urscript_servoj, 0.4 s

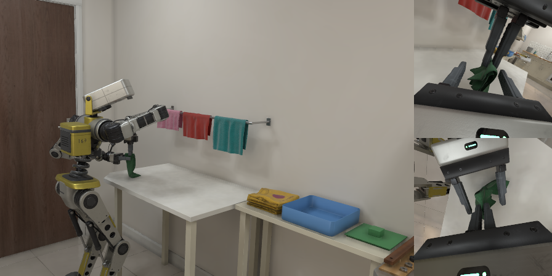R joints 109 5 -102 108 106 -75 -29, 310 50 165, 0 0 -100, 80 60 0, 7. L joints -18 49 -33 136 -156 0 -172, 315 51 134, 61 -79 0, -79 -61 11, 74. Torso joints 398. Base. Camera -915 -1939 649, 68 72 -16, 73 -68 4
servoj([1.9039, 0.0873, -1.7872, 1.8824, 1.8437, -1.3033, -0.4990]) # right
rq_move(240) # right
servoj([-0.3054, 0.8475, -0.5792, 2.3725, -2.7160, 0.0063, -3.0090]) # left
rq_move(84) # left
set_torso([0.398])
set_base([0.000, 0.000, 0.0000])

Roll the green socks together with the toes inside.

servoj([1.9014, 0.0599, -1.7798, 1.8719, 1.8450, -1.3026, -0.4805]) # right
rq_move(238) # right
rq_move(128) # left
